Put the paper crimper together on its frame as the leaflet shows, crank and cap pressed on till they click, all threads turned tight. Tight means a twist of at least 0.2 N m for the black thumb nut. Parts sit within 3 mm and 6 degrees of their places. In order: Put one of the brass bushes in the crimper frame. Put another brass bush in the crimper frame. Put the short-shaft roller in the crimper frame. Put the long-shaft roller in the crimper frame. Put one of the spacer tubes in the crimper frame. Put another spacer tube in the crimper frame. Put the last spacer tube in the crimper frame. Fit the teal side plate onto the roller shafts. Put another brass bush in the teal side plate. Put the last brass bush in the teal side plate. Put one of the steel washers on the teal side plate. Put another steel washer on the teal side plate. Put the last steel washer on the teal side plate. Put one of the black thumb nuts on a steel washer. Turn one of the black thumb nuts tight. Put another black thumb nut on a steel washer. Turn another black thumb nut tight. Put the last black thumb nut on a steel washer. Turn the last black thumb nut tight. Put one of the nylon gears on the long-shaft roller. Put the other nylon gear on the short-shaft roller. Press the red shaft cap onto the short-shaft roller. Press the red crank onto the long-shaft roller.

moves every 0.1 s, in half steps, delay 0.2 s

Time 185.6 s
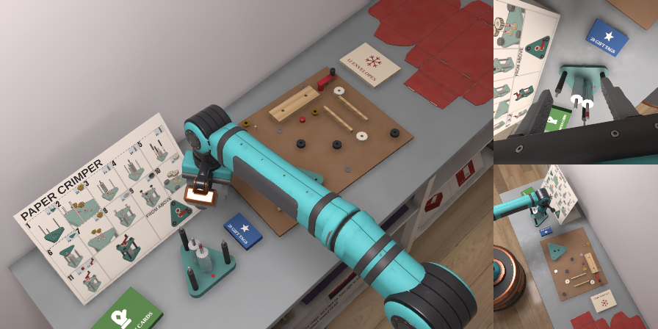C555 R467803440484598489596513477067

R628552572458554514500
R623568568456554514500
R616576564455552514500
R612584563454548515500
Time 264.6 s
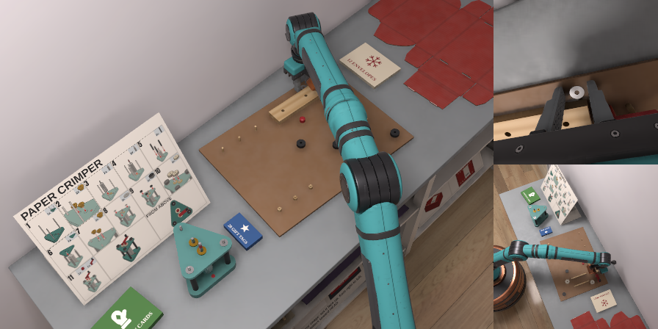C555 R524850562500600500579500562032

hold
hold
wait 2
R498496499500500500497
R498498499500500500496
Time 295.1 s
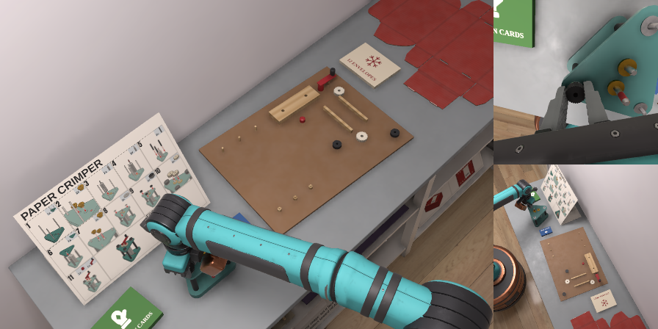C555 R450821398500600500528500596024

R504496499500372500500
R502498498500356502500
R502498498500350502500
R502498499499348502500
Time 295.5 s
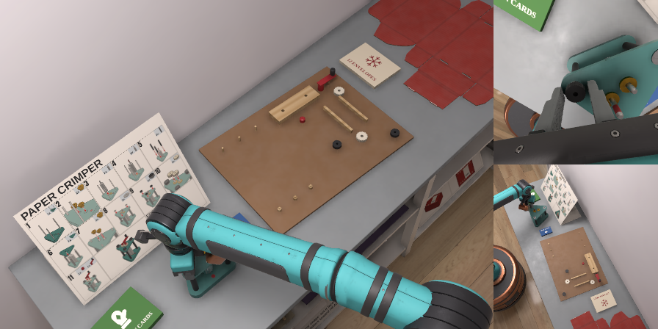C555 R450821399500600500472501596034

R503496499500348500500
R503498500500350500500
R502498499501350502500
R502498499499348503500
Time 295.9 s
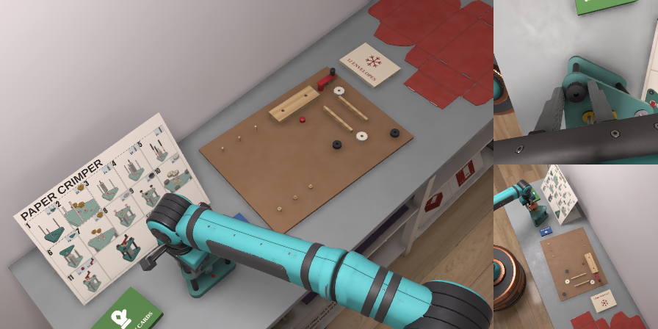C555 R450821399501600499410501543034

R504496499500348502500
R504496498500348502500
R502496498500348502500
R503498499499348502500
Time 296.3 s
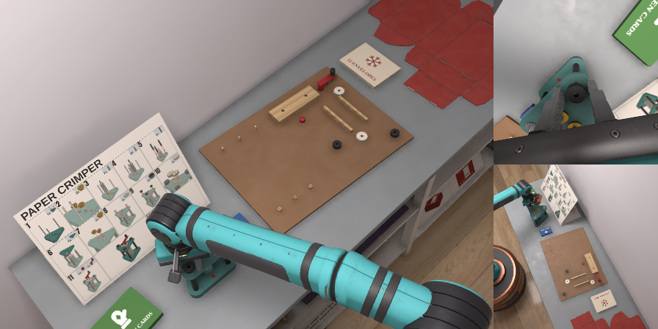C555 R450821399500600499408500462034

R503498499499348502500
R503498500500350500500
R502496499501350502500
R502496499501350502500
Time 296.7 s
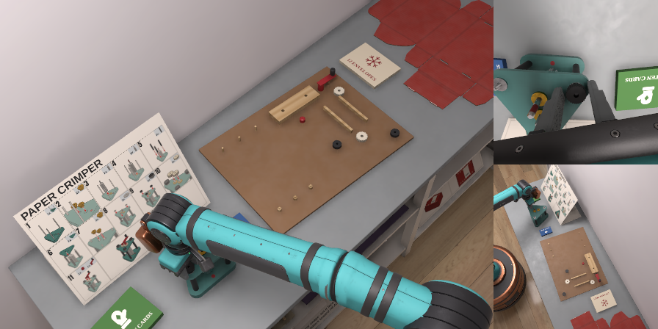C555 R450821398500600499467499406034

R502498498500348502500
R502498498500348500500
R502498499500348500500
R503498499500348500500
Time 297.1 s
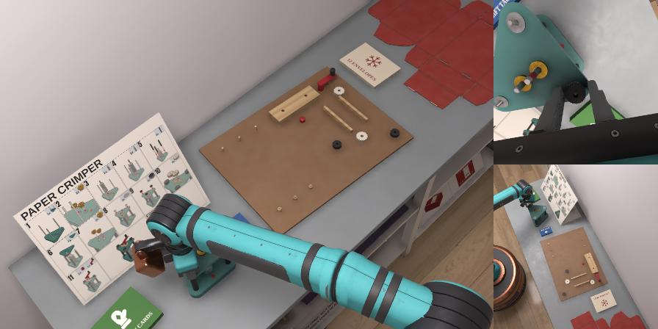C555 R450821398500600500548500412034

R503498500499348502500
R503498500498348501500
R502496499500350500500
R502496500500350500500
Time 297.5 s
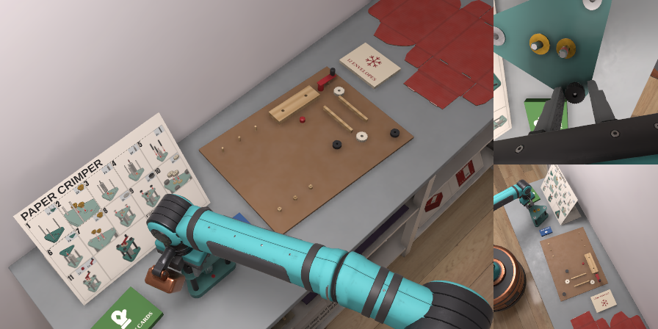C555 R450821398500600500597500477034

R502496498500348500500
R502498498500354500500
R503498499500390500500
R503498499500436500500
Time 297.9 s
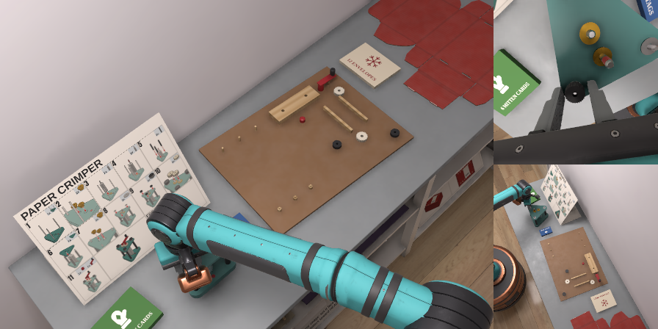C555 R450821398500600499583500556034

hold
hold
hold
hold
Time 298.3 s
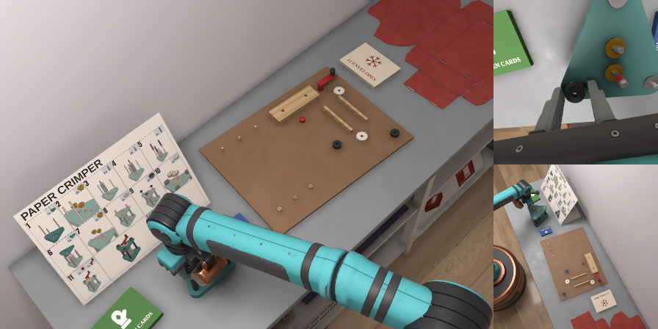C555 R450821399500600499564500577034

R502498499500544500487
R502498499500588500500
R501498499500624500500
R503498500500636500500
R503498499501640498500
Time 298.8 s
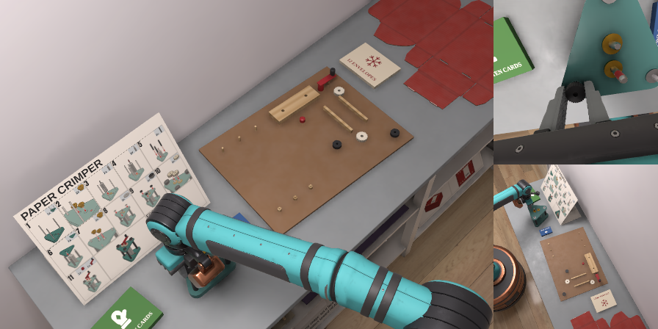C555 R450821398500600499586500550025

R504498499501642498500
R504498501500642498500
R504498500500642498500
R504498501500642498500
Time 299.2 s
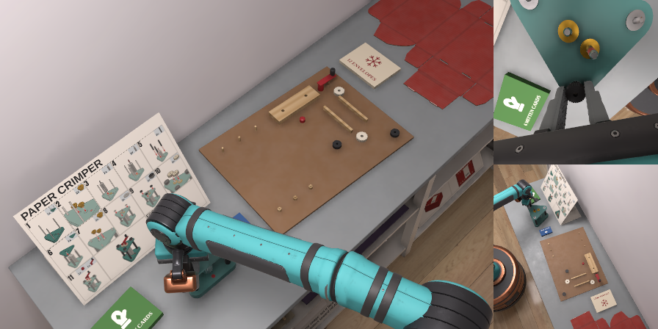C555 R450821398500600499597500476025

R504498500502642499500
R504498499502644499500
R506498500501642499500
R504498500501642498500
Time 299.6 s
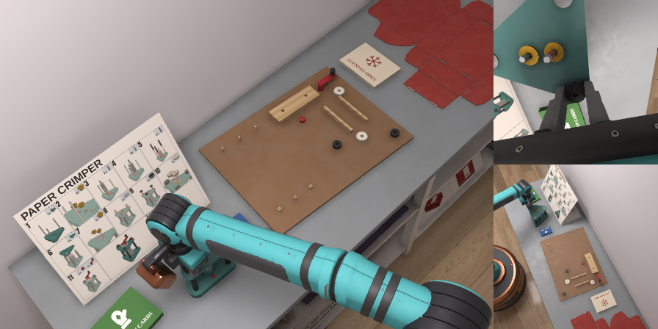C555 R450821398500600499560499420025

R504498499501642498500
R506498499500642498500
R506498500500642498500
R506498499500642498500
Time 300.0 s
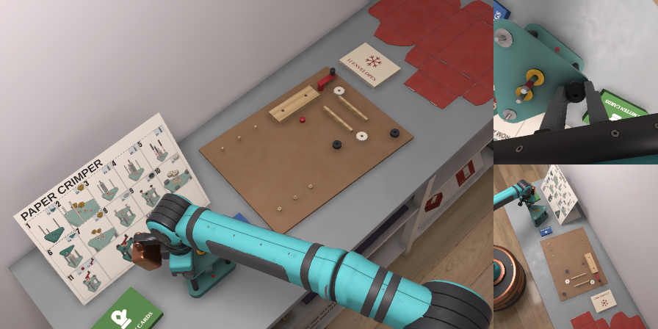C555 R450821398500600499486499401025

R505498497499644498500
R506498498499644498500
R504498498500642497500
R504498498499642497500
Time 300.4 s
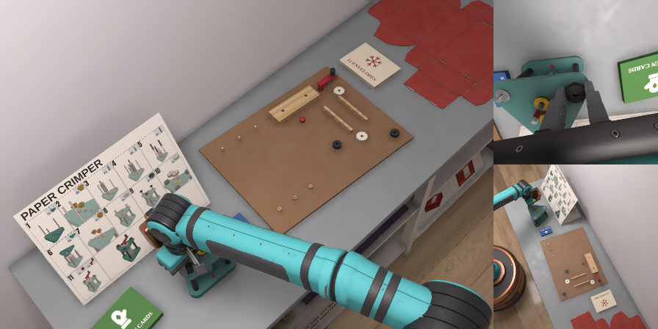C555 R450821399500600499420499440025

R505498498501642498500
R504498499500642498500
R504498498500642498500
R503498497500642498500
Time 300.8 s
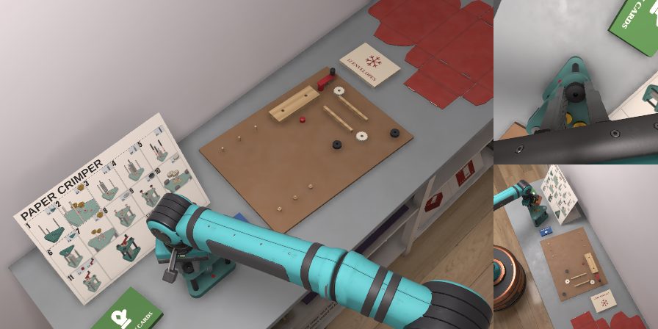C555 R450821399499600499401500514025

R504498498499642498500
R503498498499642498500
R504498498499642499500
R504498498498640499500
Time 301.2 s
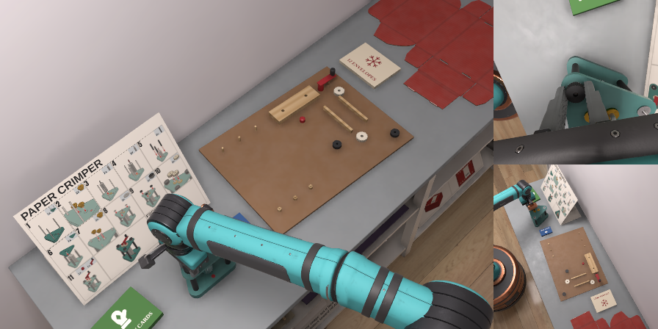C555 R450821399499600500440500580025

R503498499499634497500
R502498498498598498500
hold
R502496500498522500500
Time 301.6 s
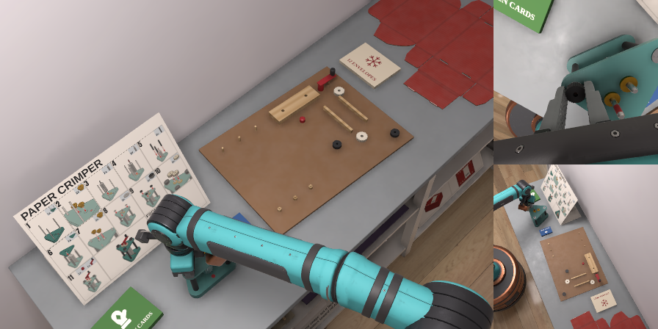C555 R450821398500600500518500598025

hold
hold
hold
R502496499500454500510
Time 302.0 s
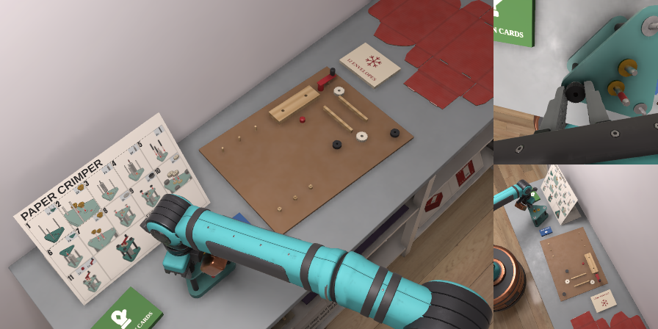C555 R450821398500600500527500596025

R502496499501406502508
R502496500500366502500
R504498498500352502500
R502498498500350500500
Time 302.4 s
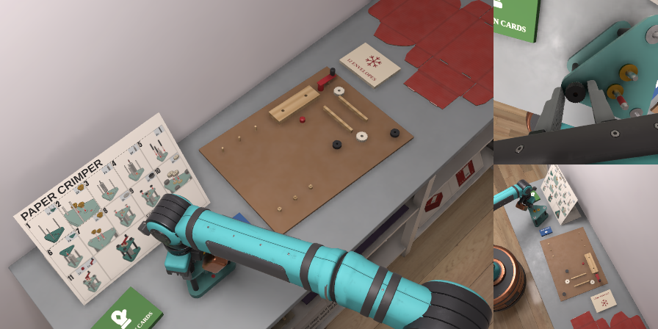C555 R450821399500600500500500600033

R503498499500350500500
R503498499500348500500
R503498500499348501500
R503498498500348503500
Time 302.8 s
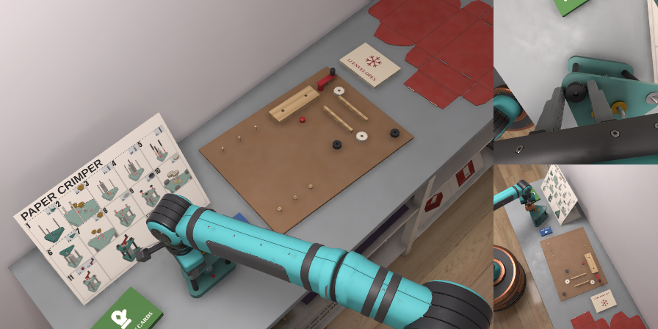C555 R450821399500600499420501560033

R502496499499348503500
R502496498500348502500
R502496498500348502500
R502498498500350502500
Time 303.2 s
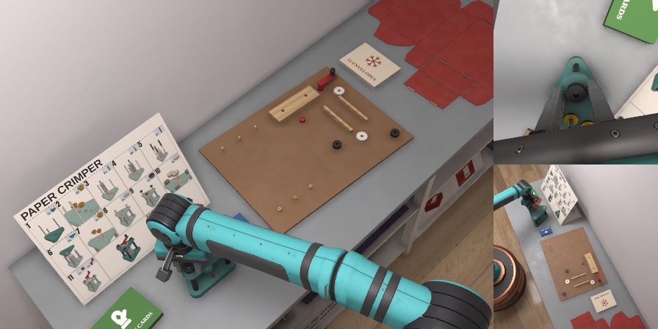C555 R450821398500600499400500490033

R503498499499350502500
R503498500500350503500
R503498500501348501500
R503496498501348502500
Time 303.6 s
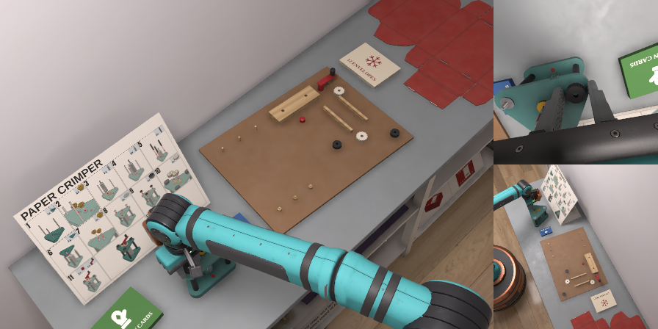C555 R450821398500600499440499420033

R504496499500348500500
R502498500500348500500
R502498500500348500500
R503498499499348502500
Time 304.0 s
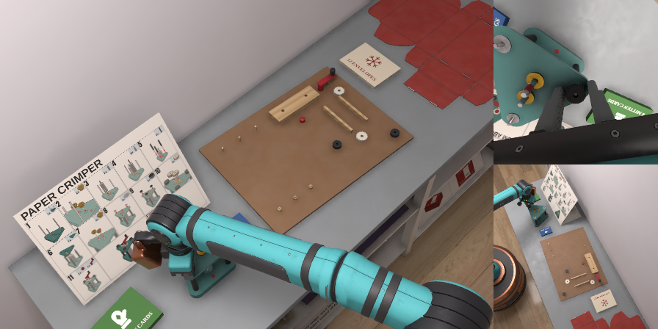C555 R450821398500600500520500402033

R503496499499350502500
R503496500499350501500
R502498499500348500500
R502498499500348500500
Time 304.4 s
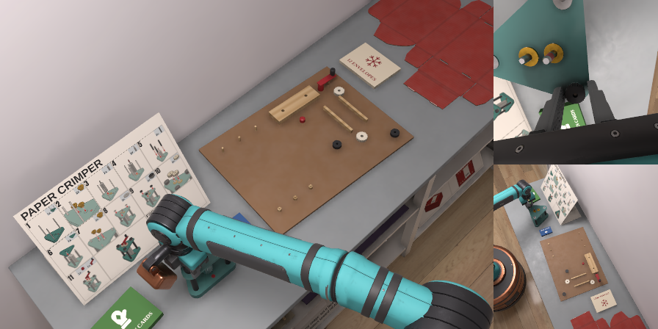C555 R450821399500600500591500458033

R502498498500348500500
R502498498500348500500
R502498498500356500500
R503498499500396500500
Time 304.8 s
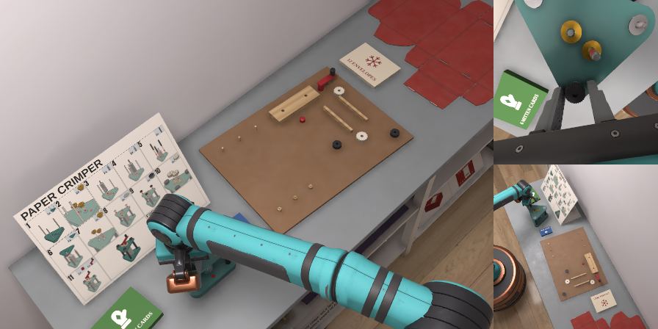C555 R450821398500600499595500530033

R503496500500440500500
hold
hold
hold
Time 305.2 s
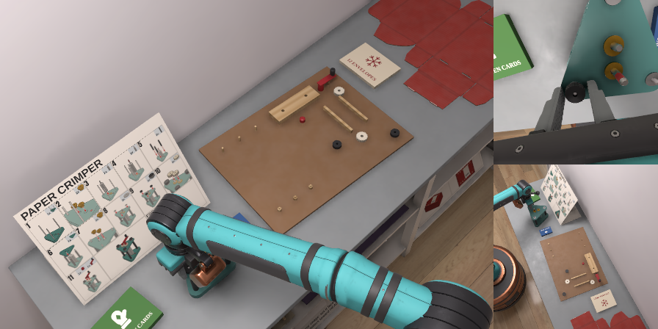C555 R450821398500600499565500576033

hold
R502498499500544500488
R502498499500588500500
R503498500500624500500
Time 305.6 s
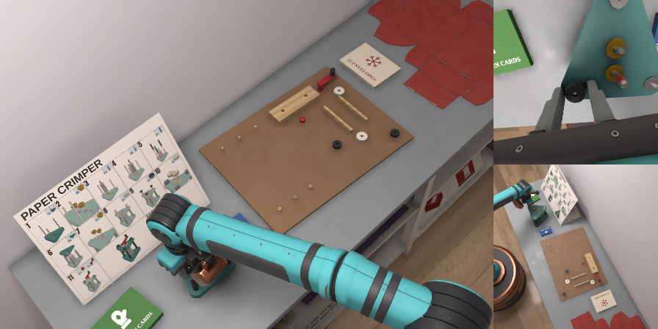C555 R450821398500600499571500571025

R503498500500638500500
R503498499501640498500
R504498499501642498500
R504498501500642498500
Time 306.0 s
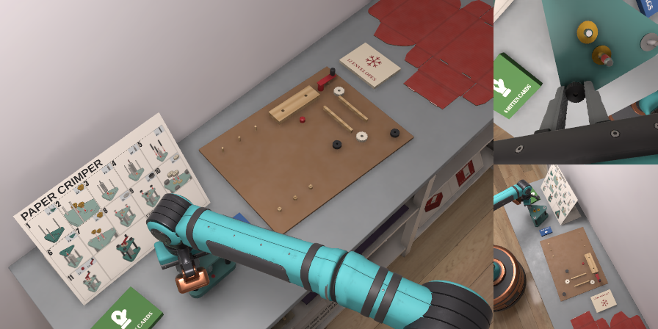C555 R450821398500600499600500504025

R504498500500638500500
R504498499500614500500
R504498500500584500500
R504498499500562500500
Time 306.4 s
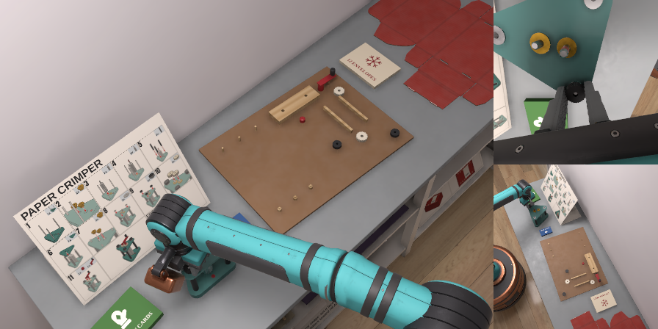C555 R450821398500600499582500443025

R504498499500550500500
R504498499500548500500
R506498500500552500500
R506498499500576497500
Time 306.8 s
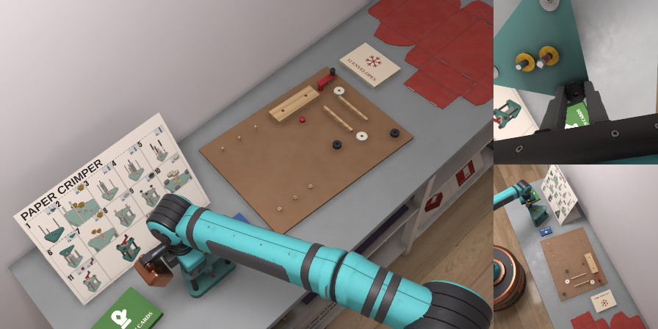C555 R450821398500600499560500420025

R504498500499604497500
R504498500499626497500
R504498499501636498500
R504498499500640500500
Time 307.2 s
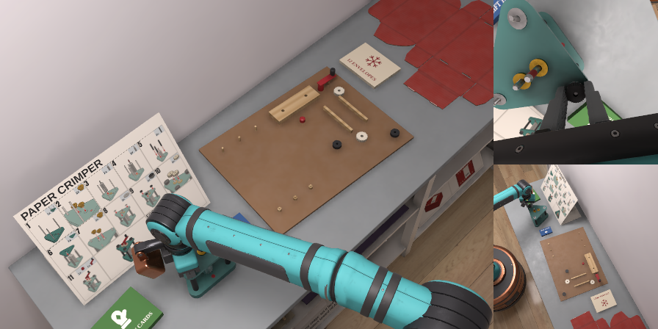C555 R450821398500600499514499401024

R504498500500642500500
R504498499502642500500
R504498498501642497500
R504498499500642497500
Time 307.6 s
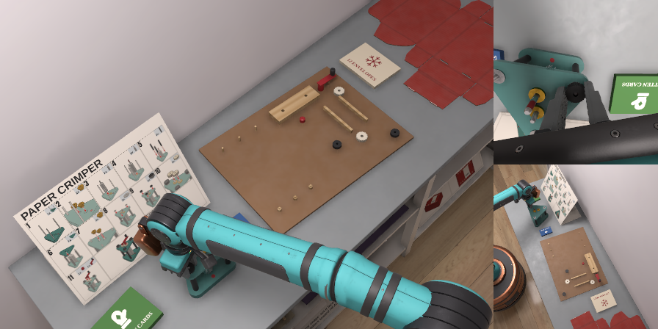C555 R450821399500600499441499420024

R504498498500642497500
R505498499501642498500
R504498499501642498500
R504498499500642498500
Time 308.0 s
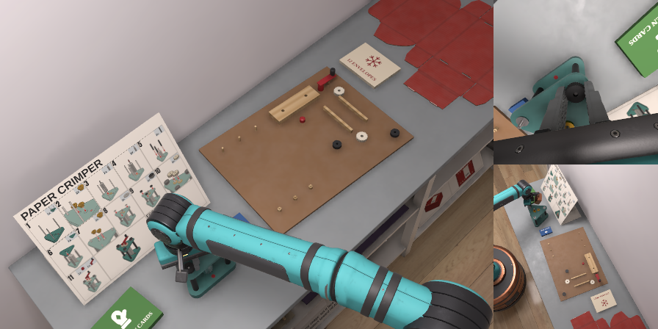C555 R450821399499600499400499495024

R504498498500636498500
R504498499500612498500
R504498498499584498500
R503498498499562498500
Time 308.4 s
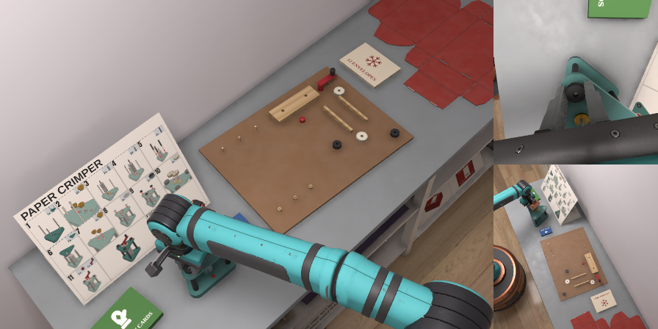C555 R450821399499600500417500556024

R503498497499552498500
R504498499499548499500
R504498498498552499500
R504498498498574499500
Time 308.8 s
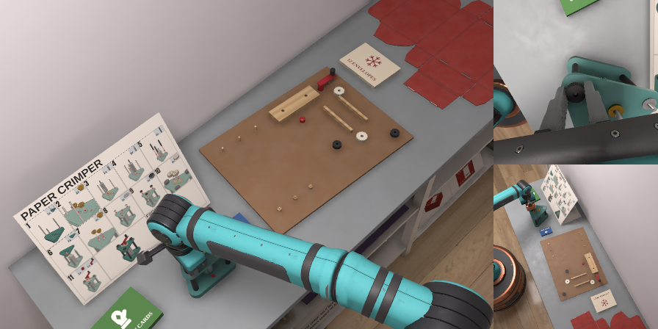C555 R450821399500600500440500580024

R504498498498604499500
R503498499498626499500
R503498499498630499500
R502498498498596500500
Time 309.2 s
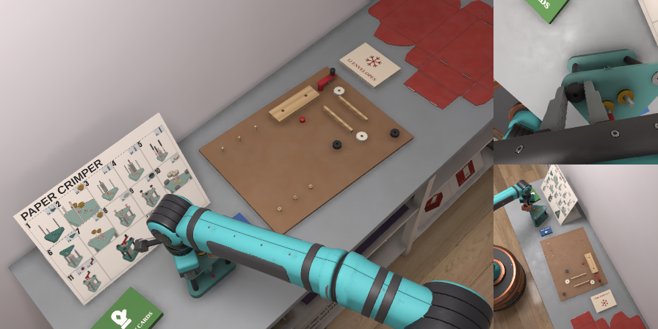C555 R450821398500600500485500599024

R504498498500556500500
R504498499
hold
hold
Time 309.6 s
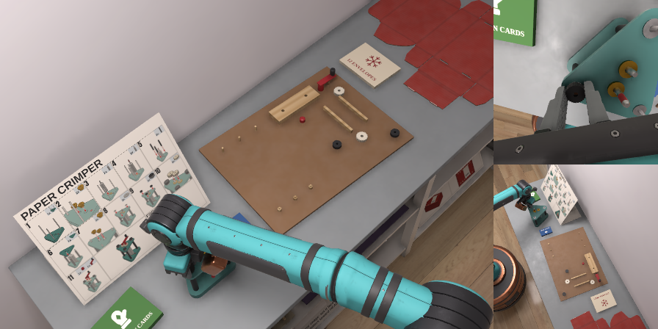C555 R450821398500600500527500596024

hold
R504498499500452500510
R504498499500406500508
R502498500500366500500
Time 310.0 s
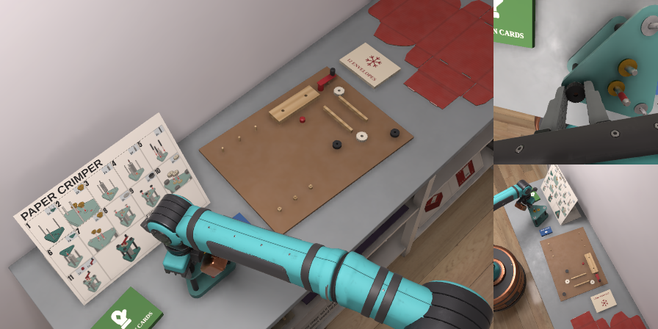C555 R450821398500600500524500597033

R502498498500354500500
R502498498500350500500
R503496499500348500500
R503496499499348502500
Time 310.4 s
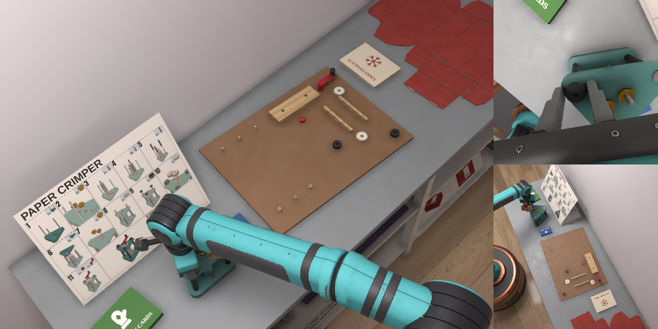C555 R450821398500600499451501587032

R501496499500348503500
R502498499500348503500
R502498499501348502500
R502498500500348502500
